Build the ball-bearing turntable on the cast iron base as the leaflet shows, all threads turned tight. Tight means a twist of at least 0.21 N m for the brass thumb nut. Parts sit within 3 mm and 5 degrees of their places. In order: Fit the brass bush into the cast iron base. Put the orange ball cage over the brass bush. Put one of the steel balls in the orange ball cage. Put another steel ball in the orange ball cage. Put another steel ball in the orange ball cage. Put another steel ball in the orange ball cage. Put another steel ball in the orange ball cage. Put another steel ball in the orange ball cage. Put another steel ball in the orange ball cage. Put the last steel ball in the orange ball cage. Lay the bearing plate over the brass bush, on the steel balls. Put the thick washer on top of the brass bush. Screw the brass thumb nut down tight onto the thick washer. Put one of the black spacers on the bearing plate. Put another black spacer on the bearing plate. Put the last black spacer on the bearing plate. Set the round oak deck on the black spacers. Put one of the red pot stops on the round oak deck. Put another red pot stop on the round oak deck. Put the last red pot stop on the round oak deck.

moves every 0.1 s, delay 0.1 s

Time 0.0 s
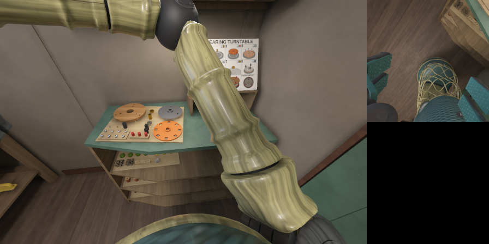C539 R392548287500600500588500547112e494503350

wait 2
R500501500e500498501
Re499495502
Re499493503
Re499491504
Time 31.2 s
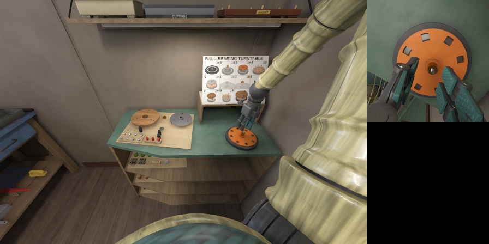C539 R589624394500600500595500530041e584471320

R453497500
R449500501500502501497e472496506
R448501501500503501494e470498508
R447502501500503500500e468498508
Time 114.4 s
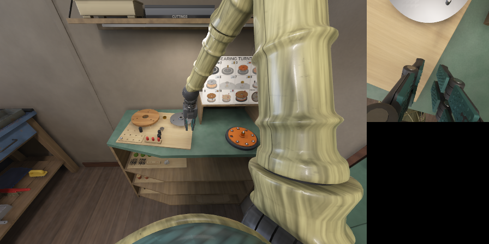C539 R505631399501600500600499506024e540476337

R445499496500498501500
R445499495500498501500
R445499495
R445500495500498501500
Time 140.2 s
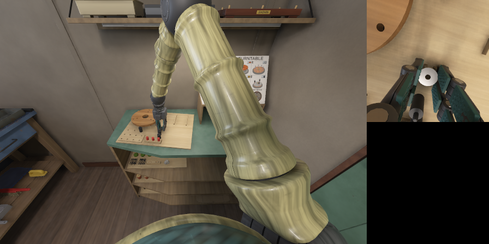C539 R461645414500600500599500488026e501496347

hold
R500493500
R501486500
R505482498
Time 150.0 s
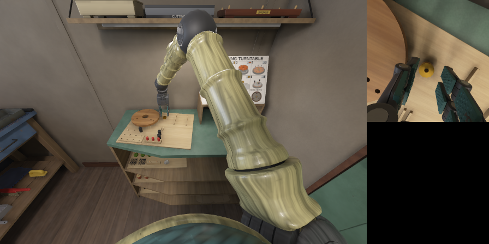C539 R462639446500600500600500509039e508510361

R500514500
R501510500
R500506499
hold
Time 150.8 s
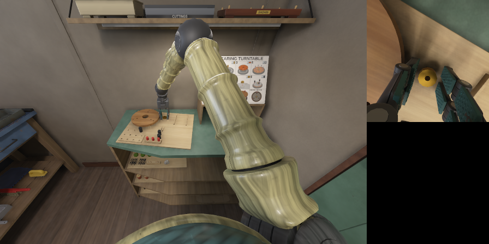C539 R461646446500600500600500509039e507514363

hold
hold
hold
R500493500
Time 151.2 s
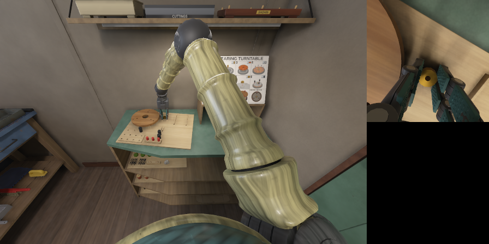C539 R461646446500600500600500509025e506514363

R500486499
R503481496
R508481492500499500500
R516482487
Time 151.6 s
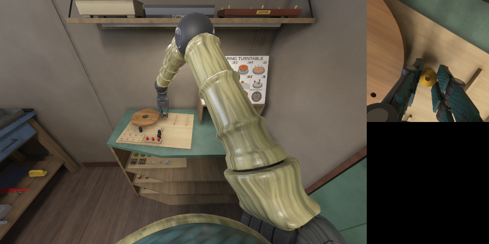C539 R462640445500600500600500509025e507511361

R524486481499499500500
R531488474499498500500
R537490469500498500500
R541492466500498500500
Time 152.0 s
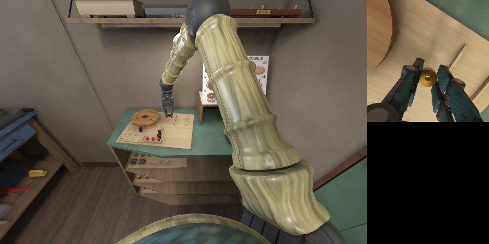C539 R474635436500600500599500512025e515500356

R543494465499498500500e532474484
R544495467499498499500e533476485
R545495468499497499500e532478484
R545495470
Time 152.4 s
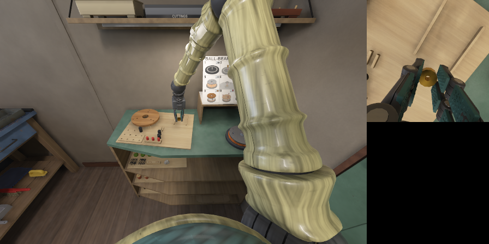C539 R493632422500600500599500515025e529488349

R546495472499498500500
R548495474499498499500
R549495476500497499500
R550495478
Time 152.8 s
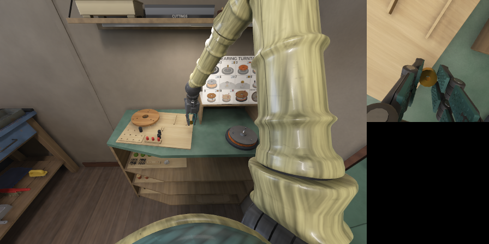C539 R514630410500600500598500518025e543480342

R551494479500498499500
R552495482499498499500
R552495484499498500500
R553495487500498499500
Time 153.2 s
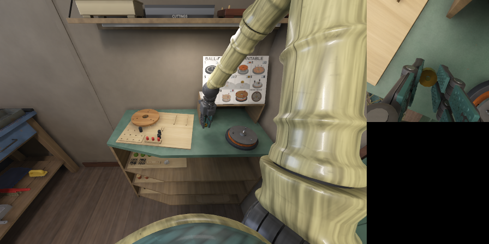C539 R536628402499600500598501521025e559474335

R554495488500498499500e538496484
R553495490500497499500
R554495493
R555495495500498499500
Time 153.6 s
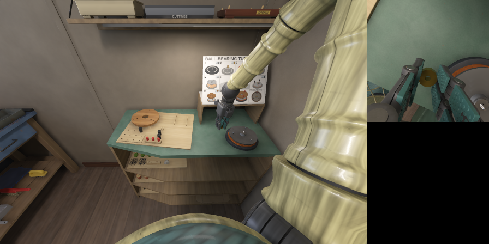C539 R560626397499600500597501525025e577473327

R554495496500498499500
R551496496500498499500
R546498497500498499500e513501492
R537501498e498499499
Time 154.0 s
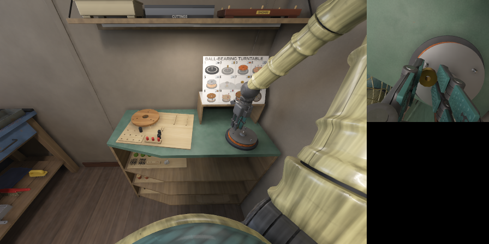C539 R582625395499600500596501528025e592474320

R528503499e494499503
R519505500500499499500e494501506
R512506500500499499500e495502507
R506505499e496502505
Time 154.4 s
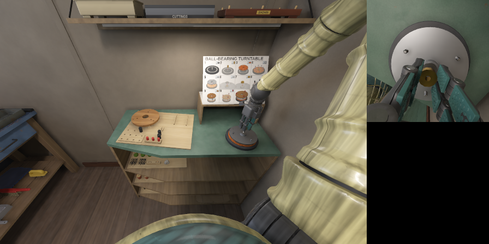C539 R594626395499600500596501529025e592474320

hold
hold
hold
hold
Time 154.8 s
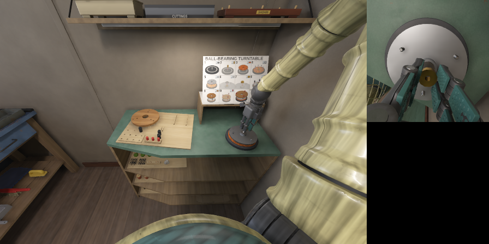C539 R595627394500600500596500529025e591474322

hold
R499501500
R498502499
R497504499
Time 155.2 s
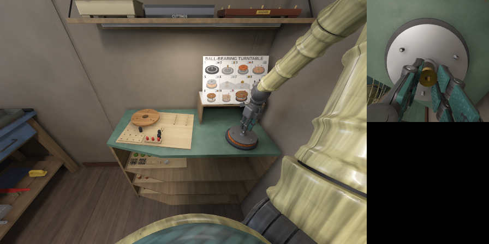C539 R594628394500600500596500529025e591475322

R498505500
R499505500
hold
hold
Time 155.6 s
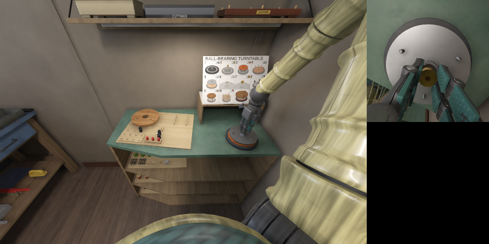C539 R594630394500600500596500529025e591475323

hold
hold
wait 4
R499499500500509500500
R499499500500524500500
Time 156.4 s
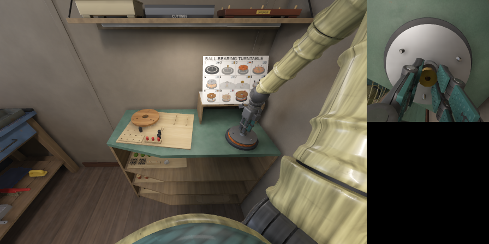C539 R594630394500600500596500528025e591475323

R499500500500532500500
R499501500500534500500
R500501499500535500500
R500501500499535500500
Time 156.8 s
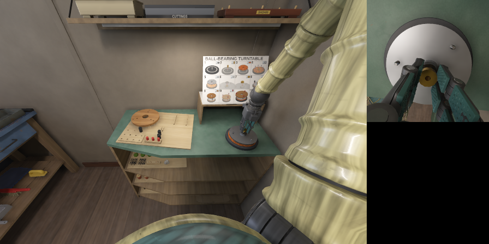C539 R594630394500600500598500480025e582474327

R499501500499534500500
R500500500500534500500
R500500499500534500500
R500500500500535500500
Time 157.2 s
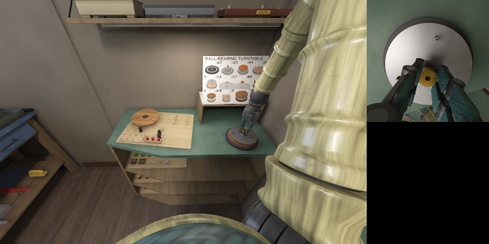C539 R594631394499600500575500433025e570474331

R499501500500534499500
R499501500500534499500
R500501500500534500500
R500501500500534500500
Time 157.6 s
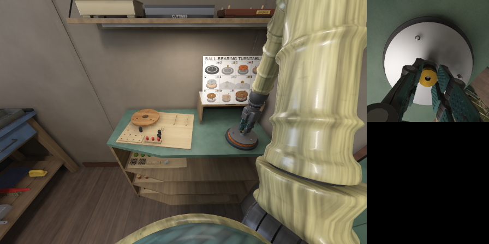C539 R594631394500600500531500405025e558475336

R500501500500534500500
R500501501500534500500
R500501501499535500500
R500500501499535500500
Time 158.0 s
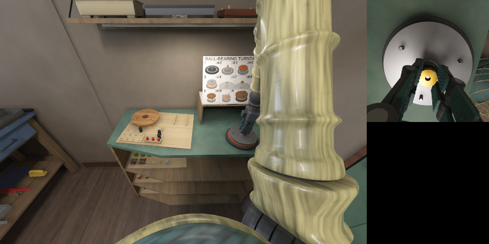C539 R594632394500600500479500402025e547478340

R500501501500534500500
R501501501500534499500
R501500501499534499500
R501501501499534499500
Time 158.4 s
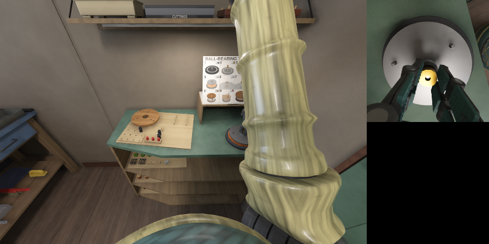C539 R594632394499600500433500426025e535482345

R501501501500534499500
R501500501500535500500
R501500501500534500500
R501501501500534499500
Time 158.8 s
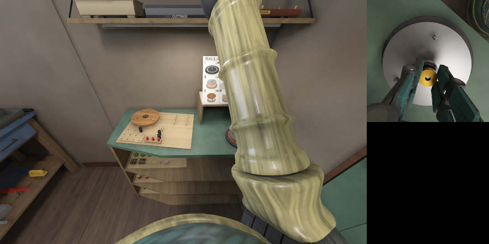C539 R593632394499600500405499470025e523489349

R501501501500534499500
R502501501500534499500
R502500501499535499500
R502500501499535500500
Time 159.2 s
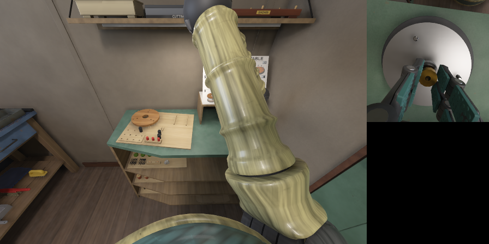C539 R593632394499600500402499522025e513496353

R502501501500534499500
R502501500500533499500
R502501500500524499500
R502501500500510499500
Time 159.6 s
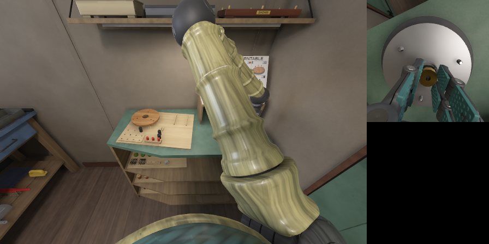C539 R593632394499600500425499566025e506503356

hold
hold
R500500500500500500500
hold
hold
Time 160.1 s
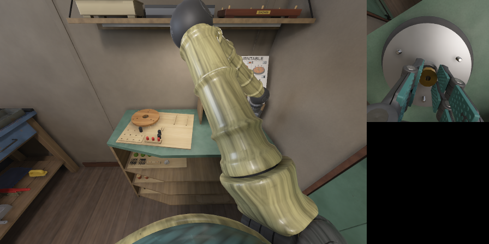C539 R593632394499600500428499570025e505505356

hold
R500500500500500500500
hold
hold
hold
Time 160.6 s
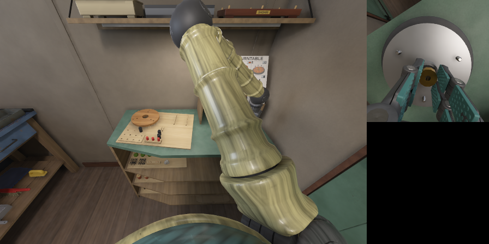C539 R593632394499600500429499570025e504505356

R500500500500499500513
hold
hold
hold
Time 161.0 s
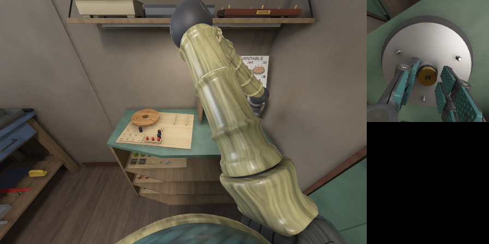C539 R593632394499600500429499570038e504505356

R499499499500498500500
R500500499500482499500
R502500500500462499500
R502500500500452500500
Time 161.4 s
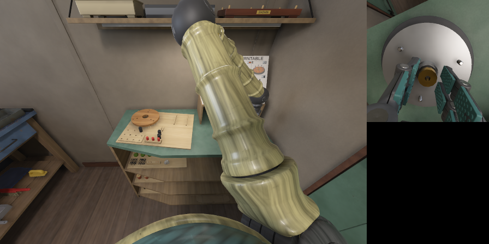C539 R593632394500600500416500555038e506503355

R501500500500450500500e529476490
R500499500501449500500
R499499500500449500500
R500499499500450500500
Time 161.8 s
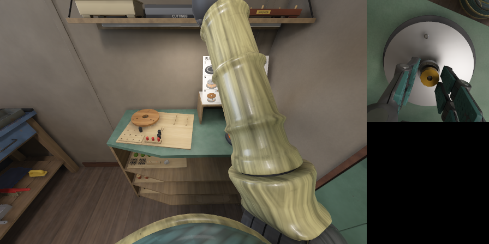C539 R594632394500600500402500482038e519492351

R500500499500450500500
R499500500500450500500
R499499500500450500500
R499499500500450501500
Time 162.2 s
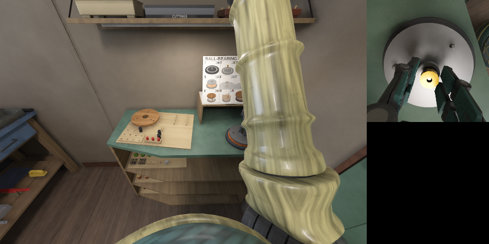C539 R594632395500600500442500419038e535483345

R500499499500450501500
R500499500501450500500
R499500500501450500500
R499500499500450500500
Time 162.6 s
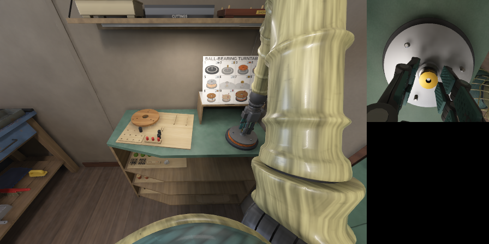C539 R594632395500600500515500401038e552477339

R500499500500450500500
R500499500500450500500
R500499500500450500500
R499500499500450500500
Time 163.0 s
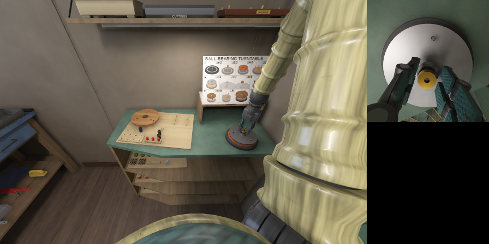C539 R594632395500600500579500439038e569475333

R499500499501450500500
R499500499501450500500
R500499500500450500500
R500499500500451500500
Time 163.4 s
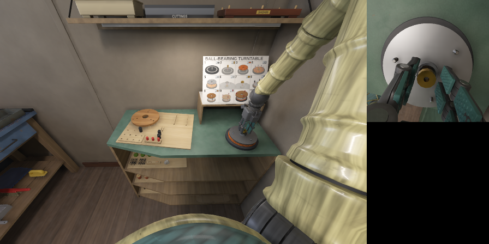C539 R594632395500600500599500511038e585476327

R499500500501452500500
R499500500500467500500
R500499500500487500500
R499499500
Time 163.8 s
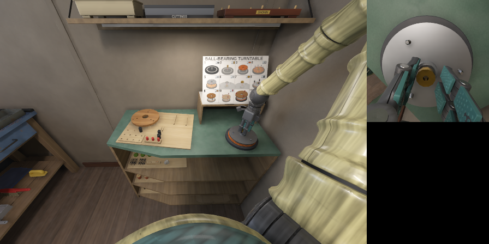C539 R594632395500600500577500564038e599479323

hold
hold
hold
R498499499
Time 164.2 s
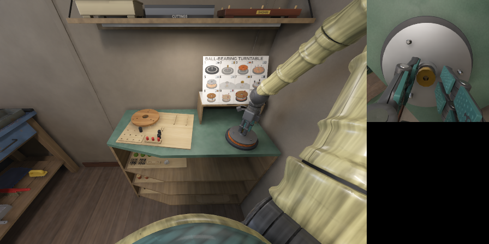C539 R594632395500600500577500564038e599479322

R498498498500500500462e493497501
R498498498e493497501
Re498499500
hold
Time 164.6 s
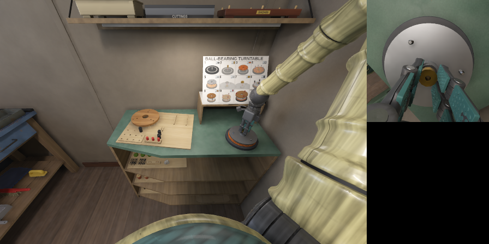C539 R594632394500600500577500564025e598478323

R500499500500504500500
R500499500500522500500
R500500500500540500500
R499500500499549499500
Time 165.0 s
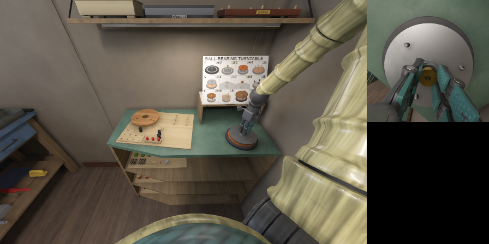C539 R594632394499600500589500546025e594477324

R500500500499551499500
R500500500499551500500
R500500500499550500500
R500500500499550499500
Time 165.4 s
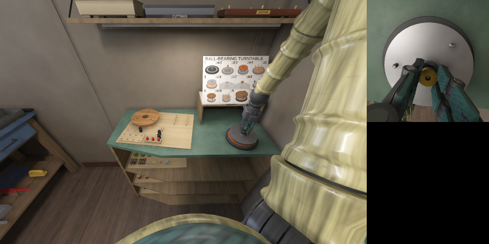C539 R594632394499600500596501471025e578475329

R500500500499551499500
R500500500499551499500
R500500500499550499500
R500500500499550499500e462507514
